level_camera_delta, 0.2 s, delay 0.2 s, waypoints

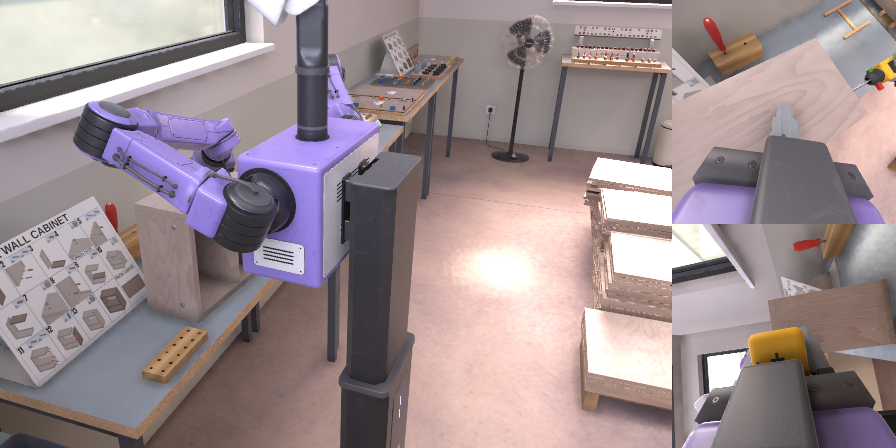R -193 606 1685, -84 -1 -55, -1 100 1, 46. L -323 545 1438, -31 73 61, 90 1 44, 0. Base. Camera 1663, 0 42 91, 100 -1 0

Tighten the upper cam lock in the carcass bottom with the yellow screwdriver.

R500499506501500498490 L500511500499500498500 B500500500
